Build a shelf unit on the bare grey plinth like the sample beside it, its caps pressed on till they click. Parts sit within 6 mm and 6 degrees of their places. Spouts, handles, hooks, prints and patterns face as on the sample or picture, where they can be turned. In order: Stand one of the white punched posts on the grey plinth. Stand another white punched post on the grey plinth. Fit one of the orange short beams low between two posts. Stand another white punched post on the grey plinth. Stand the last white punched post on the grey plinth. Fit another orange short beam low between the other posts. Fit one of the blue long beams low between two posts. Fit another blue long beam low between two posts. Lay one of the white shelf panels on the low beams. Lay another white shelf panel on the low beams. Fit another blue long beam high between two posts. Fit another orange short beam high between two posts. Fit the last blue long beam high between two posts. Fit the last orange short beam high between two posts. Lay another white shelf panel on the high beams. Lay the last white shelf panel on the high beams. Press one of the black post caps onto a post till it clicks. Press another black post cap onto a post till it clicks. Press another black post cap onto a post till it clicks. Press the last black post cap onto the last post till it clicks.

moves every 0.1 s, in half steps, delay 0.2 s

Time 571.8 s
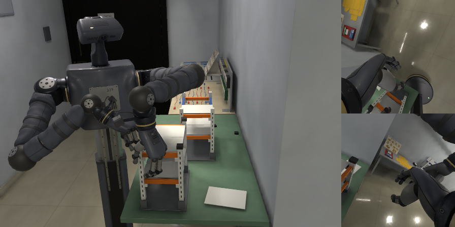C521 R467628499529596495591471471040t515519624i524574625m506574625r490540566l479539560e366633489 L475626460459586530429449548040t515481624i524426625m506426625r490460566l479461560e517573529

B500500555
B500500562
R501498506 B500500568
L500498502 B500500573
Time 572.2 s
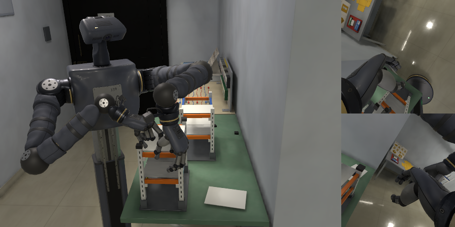C521 R480628506529596499594471483040t515519624i524574625m506574625r490540566l479539560e384633483 L494627469455586524423449538040t515481624i524426625m506426625r490460566l479461560e527573546

B500500577
B500500579
L500500502 B500500580
B500500580
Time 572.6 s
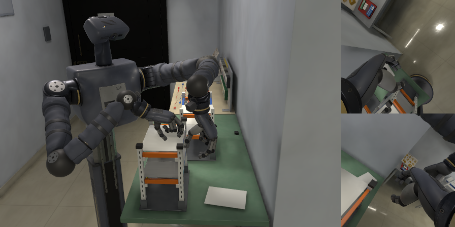C521 R501628526528596507595471507040t515519624i524574625m506574625r490540566l479539560e411633479 L523626493450586512416449517040t515481624i524426625m506426625r490460566l479461560e535573573

B500500578
B500500574
B500500570
B500500564
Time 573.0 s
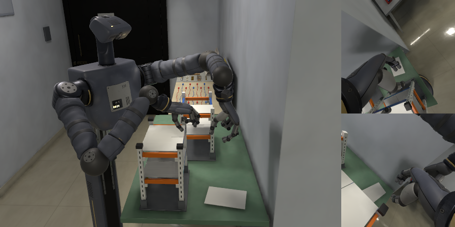C521 R515628548526596513591471530040t515519624i524574625m506574625r490540566l479539560e438633481 L544626522449586500414449497040t515481624i524426625m506426625r490460566l479461560e537573602

B500500557
B500500548
B500500540
R497500496 L497500496 B500500530
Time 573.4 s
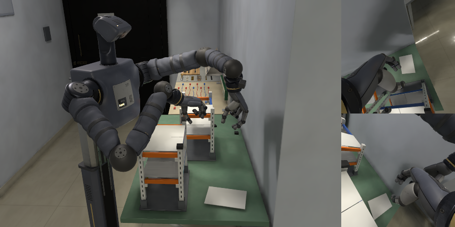C521 R521628567523596517585471545040t515519624i524574625m506574625r490540566l479539560e458633487 L555626546450586491416449482040t515481624i524426625m506426625r490460566l479461560e534573623

B500500520
B500500509
R499498496 L499498494
hold
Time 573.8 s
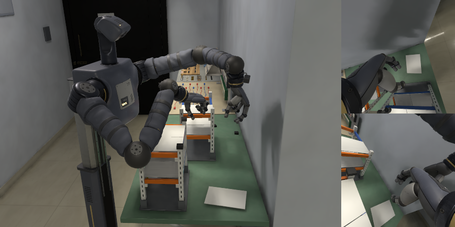C521 R523628573522596519581471550040t515519624i524574625m506574625r490540566l479539560e465633490 L558626555450586488417449477040t515481624i524426625m506426625r490460566l479461560e532573631

L498500498
hold
hold
hold
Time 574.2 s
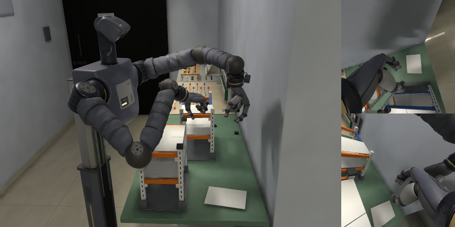C521 R523628573522596519581471550040t515519624i524574625m506574625r490540566l479539560e465633489 L558626554450586488417449477040t515481624i524426625m506426625r490460566l479461560e532573631

hold
hold
L500502500500496500500
L498506502500490500500
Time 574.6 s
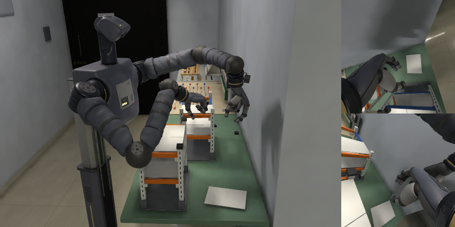C521 R523628573522596519581471550040t515519624i524574625m506574625r490540566l479539560e465633489 L558626554450586488417449477040t515481624i524426625m506426625r490460566l479461560e532573631

L499524506500484500500
L500544510498478500500
L498570514498474500500
L499588516498472498500
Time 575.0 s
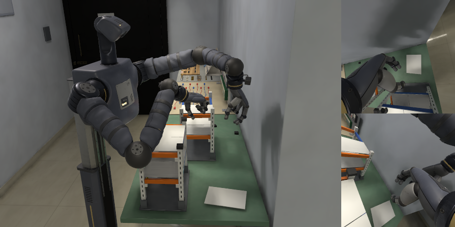C521 R523628573522596519581471550040t515519624i524574625m506574625r490540566l479539560e465633489 L558631555452586482420449468040t515481624i524426625m506426625r490460566l479461560e533575632

L499600518498470498500e509538517
L499602520498468500500
L497602519498466500500
L497604519500466498500
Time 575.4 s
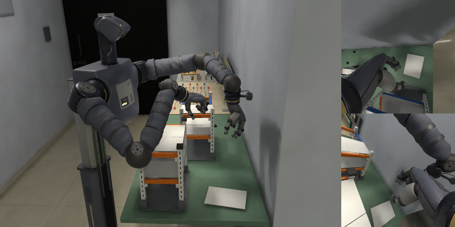C521 R523628573522596519581471550040t515519624i524574625m506574625r490540566l479539560e465633489 L558652559458586471429448452040t515481624i524426625m506426625r490460566l479461560e535584636

L497604519500464498500e503544504
L497602519498464498500
L497602519498466498500
R500500500 L497604521498466498500
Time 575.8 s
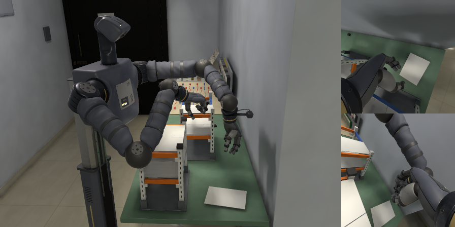C521 R523628573522596519581471550040t515519624i524574625m506574625r490540566l479539560e465633489 L558678563469586458446448434040t515481624i524426625m506426625r490460566l479461560e535595638

R505504493500498500500 L497604519498466498500e495552497
R514508484502496500500 L497602517498468500500
R526516470502494500500 L496592515500470500500
R537522456500494500500 L498578511500470498500
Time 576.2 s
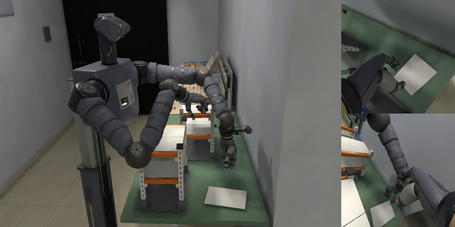C521 R524629572522596520581471551040t515519624i524574625m506574625r490540566l479539560e463633488 L557697566479585452462447424040t515481624i524426625m506426625r490460566l479461560e534607637

R550530443500492500500 L499562506500478498500
R559536436500492498500 L499548504500486500500
R564540431500492498500 L500532502
R564540429498490500500 L500518500
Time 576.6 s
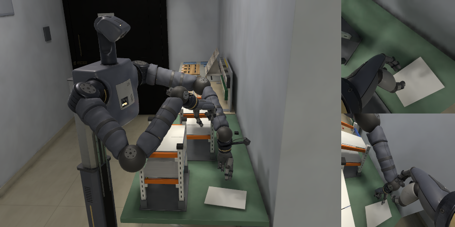C521 R536636558521595521577471557040t515519624i524574625m506574625r490540566l479539560e458634484 L557713568488585449475447419040t515481624i524426625m506426625r490460566l479461560e532616635

R564542429496490501500 L500508500e499498494
R560546434496490499500
R551556441496492499500
R541566451496494499500 L500498500
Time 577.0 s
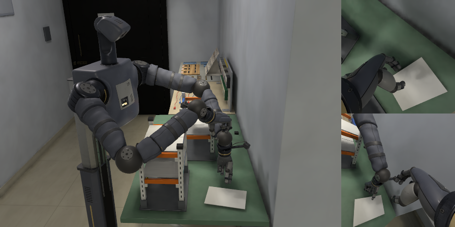C521 R548645545519596520573472562040t515519624i524574625m506574625r490540566l479539560e458633483 L557715568488585449475447419040t515481624i524426625m506426625r490460566l479461560e532617634

R529580465498496498500
R517594477498496498500
R506602487498496500500
R499602494498498500500
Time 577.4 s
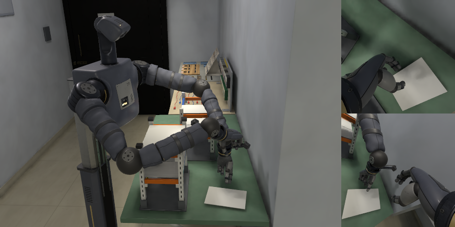C521 R555662536519596519570473566040t515519624i524574625m506574625r490540566l479539560e457637485 L557714568488585449475447419040t515481624i524426625m506426625r490460566l479461560e532617634

R496602501498498498500
R492602503
R490602504
R490602504
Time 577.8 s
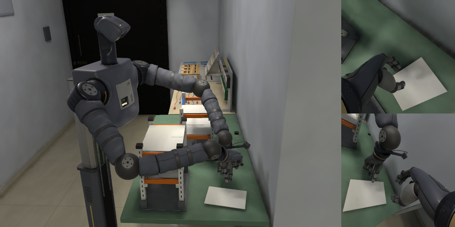C521 R555684536519596519569474567040t515519624i524574625m506574625r490540566l479539560e454646490 L557714568488585449475447419040t515481624i524426625m506426625r490460566l479461560e532617634

R492602503498500500500
R493598505
R494580503
R494560501
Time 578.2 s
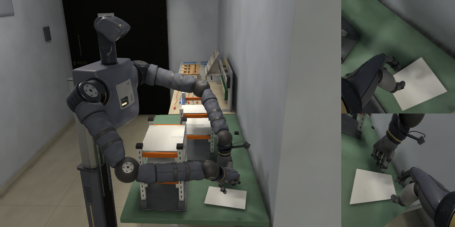C521 R553707537518597518569474567040t515519624i524574625m506574625r490540566l479539560e452653498 L557714568488585449475447419040t515481624i524426625m506426625r490460566l479461560e532617634

R498536500
R498520502
R500508500
hold
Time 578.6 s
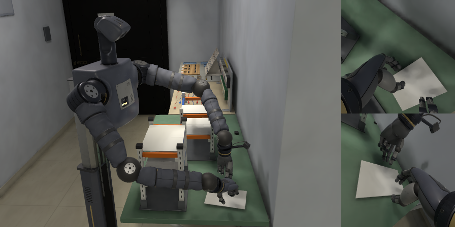C521 R552716537518597518569474567040t515519624i524574625m506574625r490540566l479539560e453655502 L557714568488585449475447419040t515481624i524426625m506426625r490460566l479461560e532617634

hold
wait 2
R500506500 L500508500498500498500
R500514500 L500516498
R500524502 L498524500
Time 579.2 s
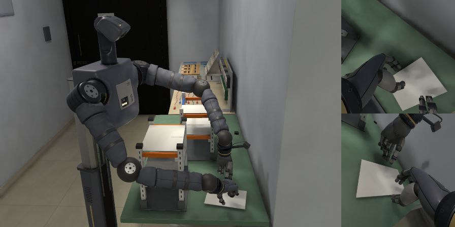C521 R552717537519597518569474567040t515519624i524574625m506574625r490540566l479539560e453655503 L558715567488585448475447419040t515481624i524426625m506426625r490460566l479461560e532617634

R502528502 L500528498
R502524502 L500524498
R500514502 L500516498
R501506504 L499506494
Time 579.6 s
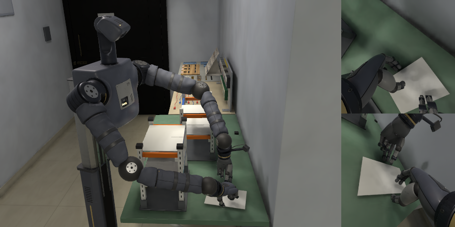C521 R552722537518597518569474567040t515519624i524574625m506574625r490540566l479539560e455656506 L557720567488584448475447419040t515481624i524426625m506426625r490460566l479461560e530621632

R501502508 L496502490
R504500510 L496500490
R502500510 L496500490
R501500508
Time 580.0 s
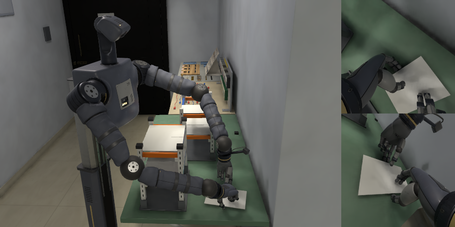C521 R553723538519597518569474567040t515519624i524574625m506574625r490540566l479539560e455656508 L557721566489585448475447419040t515481624i524426625m506426625r490460566l479461560e530622631

R501500506502500500500 L497500494
R500498502510500496500 L500498498492500501500
R500496500517500495500t502504500 L500498502485500505500
R498494498521500495500 L501496504477500508500i500502500m500502500
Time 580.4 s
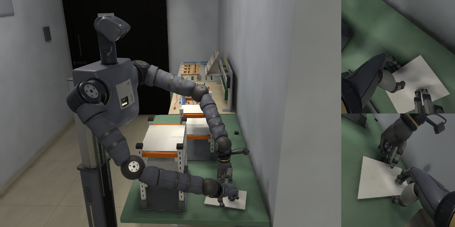C521 R553723539519596519569473567043t513516624i524574625m506574625r490540566l479539560e455656508 L557721565489584448475447419041t515481624i524424625m506424625r490460566l479461560e530622631

R498492498523500492500t503506500 L501494506475500508500i500503501
R497486496523500492500 L501488506477500506500
R498482498521500495500t504507500 L501482504480500503500m500503500e502492538
R500486500t504507500 L498486500488500502500i500504500
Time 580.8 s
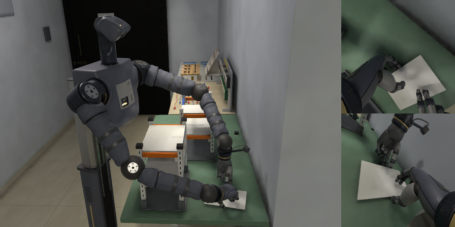C521 R553721539523591533568460562044t513516625i524574625m506574625r490540566l479539560e455657510 L557720566485575435478433429042t515481624i524424626m506424626r490460566l479461560e530623641

R500494502t504508499 Li500504499m500503500
Lm500504499
Rt504509499
hold
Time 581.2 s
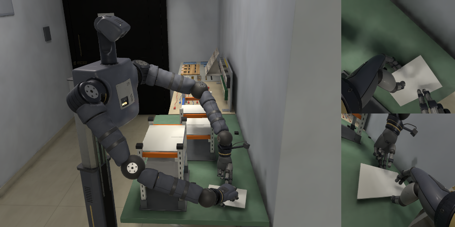C521 R553719538525589539567455559042t514517625i524574625m506574625r490540566l479539560e455657510 L557718566484570430479429433041t515481624i524425626m507424626r490460566l479461560e530622644

Li499503499
R501494504t504508499 L497496496
R501488504t504509499 L497490496
R501482504502500500500e494500485 L499482494i500503500
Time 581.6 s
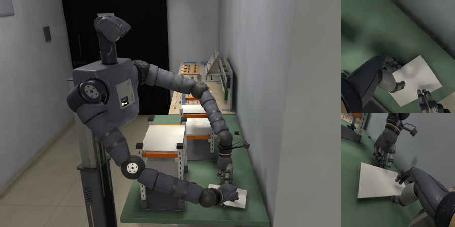C521 R553719538525589539567455559041t514518624i524574625m506574625r490540566l479539560e455657510 L557718566484570430479429433040t515481624i524426625m507425625r490460566l479461560e530622644

R500474502 L499474492m499504500
R502462498 L498464488
R499454496t504508499 L498456486
R497450494 L495450485
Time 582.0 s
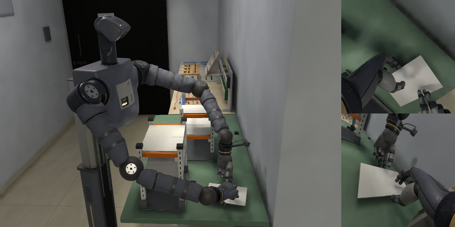C521 R553714537525588540567455559041t515519624i524574625m506574625r490540566l479539560e453657506 L557713566484570430479429433040t515481624i524426625m506425626r490460566l479461560e531620645

R495448495 L494448485498502502500
R493448493502502500500 L493448483e508468501
R491446491 L491446479498502500500m500503499
R488444490t505508499 L488444478
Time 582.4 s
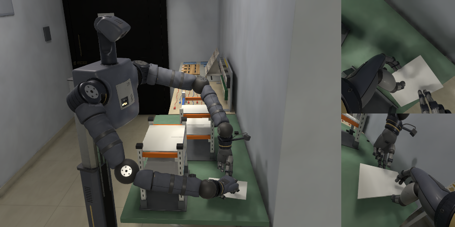C521 R552704535525588539567455559040t515519624i524574625m506574625r490540566l479539560e449656499 L557702564483569430479428434040t515481624i524426625m506426626r490460566l479461560e533614647

R488440488 L486440478500502500500m501503499
R486436488502502500500 L484438478
R484434488 L484436478498504500500
R482432489502502500500e479478459 L482432477
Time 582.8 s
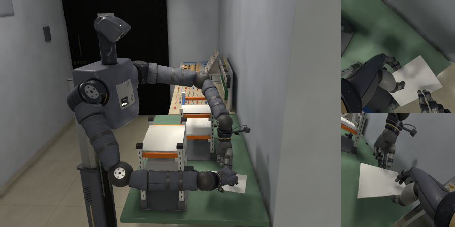C521 R549691531525588539568455558040t515519624i524574625m506574625r490540566l479539560e444654492 L554690560483570430478429434040t515481624i524426625m507426625r490460566l479461560e534607647

R482428487500504500500 L482428477
R479424483 L480424475500504500500e504460489
R479422481502504500500 L479422473e504454487
R479416481 L479420471498504500500
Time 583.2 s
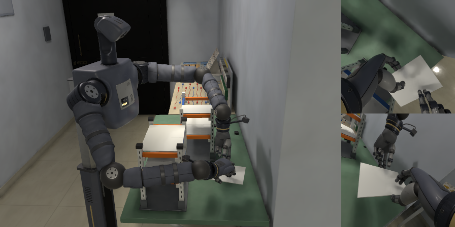C521 R546679528526589538569455557040t515519624i524574625m506574625r490540566l479539560e440649483 L551677557482569430477428434040t515481624i524426625m507426625r490460566l479461560e535600647

R475416482502504500500t503508499 L477418471498506500500m499503500
R474412480502504500500 L477412469500506500500
R474410478502506500500 L477410469500506500500i499503500
R474410478502506500500 L477410467498506502500e498458476
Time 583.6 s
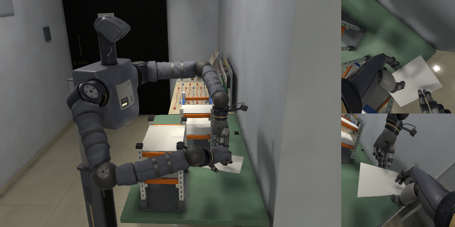C521 R541662523527588538571455554040t515519624i524574625m506574625r490540566l479539560e435643475 L547660551479569431474428435040t515481624i524426625m506425625r490460566l479461560e535591644

R474410478502506500500 L478412467498506502500e496454476
R474410478500506500500 L478412467500508500500
R474416480500506500500 L481416469500508500500
R477424481502506500500 L483424470498508500500i500504499
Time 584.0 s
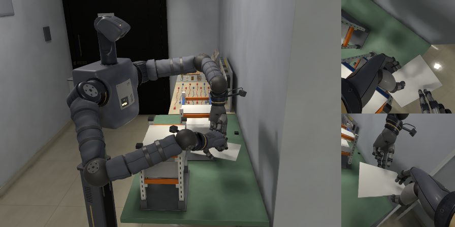C521 R535641517529588536573455551040t515519624i524574625m506574625r490540566l479539560e431635469 L542639545476570433472428436041t515481624i523425626m506425625r490460566l479461560e535582639

R481438485502508500500 L486440476498506500500
R487458492 L489460483500506500500
R492476499502504500500 L494476489500506500500m501503499
R496488503 L497490492
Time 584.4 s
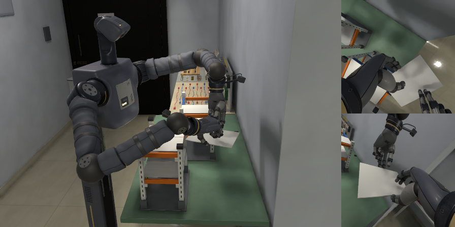C521 R531628513531588535575455547040t515519624i524574625m506574625r490540566l479539560e429629465 L539627541473570433469428438040t515481624i523426625m506426625r490460566l479461560e533577635

Li500503500
L497500496498500500500
hold
hold
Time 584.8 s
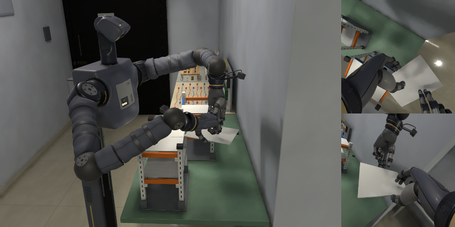C521 R530627512532588535576454546040t515519624i524574625m506574625r490540566l479539560e428629464 L539625540472570434468428438040t515481624i524425625m507426625r490460566l479461560e533576635

hold
Lm499503499
hold
Lm499503500
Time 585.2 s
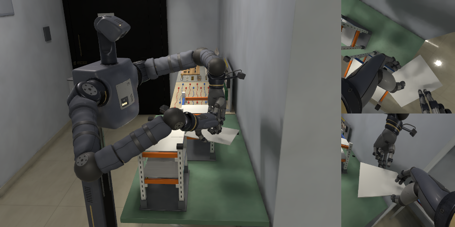C521 R530626512531588535576454546040t515519624i524574625m506574625r490540566l479539560e428629464 L539625540472570434468428438040t515481624i524425625m507426625r490460566l479461560e533576635

R501498504500502500500 B500500501
B500500503
Li500504499 B500500506
B500500509
